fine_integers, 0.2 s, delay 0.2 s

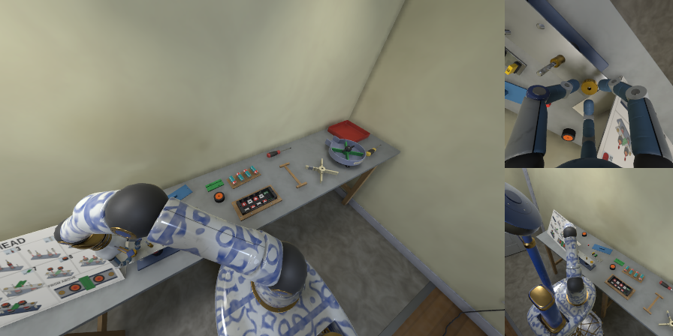R 410 432 106, 5 -5 -100, -21 98 -6, 34, tips 0 -25 146, 21 13 146, -21 12 146. Base. Camera 10 113 804, 59 -32 -74, -48 -88 0
41044,43154,10613,-3286,30804,-847,3357,0,-2503,14604,2145,1256,14639,-2136,1194,14630,0,0,0

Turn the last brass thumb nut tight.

41102,43058,9985,-16496,26531,-1084,3344,0,-2508,14601,2177,1268,14650,-2112,1192,14665,-2,-3,0
